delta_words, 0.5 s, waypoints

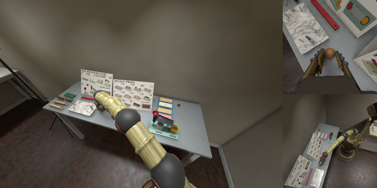R -401 739 614, -30 89 34, 74 0 67, 40. Camera 807, 0 67 74, 100 -1 0

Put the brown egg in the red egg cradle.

R right 36 up 93 near 12 cw 1 close 3
